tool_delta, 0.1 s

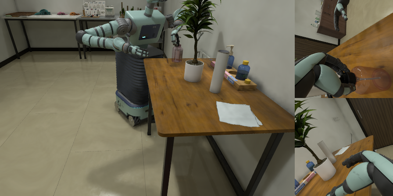R 0 326 1157, 97 21 11, 12 0 -99, 70, tips 13 0 106, 18 80 107, 3 85 106. L 209 298 1275, 31 92 -22, 60 -1 80, 21, tips 13 -21 105, 20 -55 106, 5 -54 105. Base. Camera 1180, 1 49 87, 100 -2 0

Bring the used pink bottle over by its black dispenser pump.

R500489550511500498509t500493498i500504499m500501500 L466525514511502526485t502479494i498512497m500509497 B500500500
